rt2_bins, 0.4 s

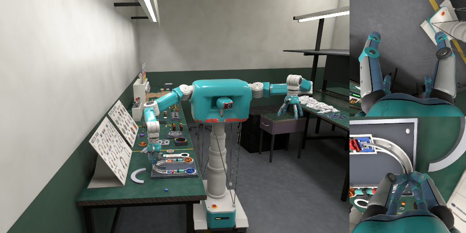R 532 -491 854, 1 0 -100, -72 -69 -1, 0, tips 0 -6 121, 7 0 123, 0 7 122, -6 0 122. L 394 360 1071, 0 0 -100, 0 -100 0, 126, tips 0 73 123, 73 0 123, 0 -73 123, -73 0 123. Base. Camera 1786 -412 1516, -95 3 -30, 4 100 -2

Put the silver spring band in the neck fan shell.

0 126 127 127 128 128 130 255 128 128 128 128 128 128 128 128 128 128 128 128 128 128 128 128 128 128 0 128 128 128 128 128 128 128 128 128 128 128 128 128 128 128
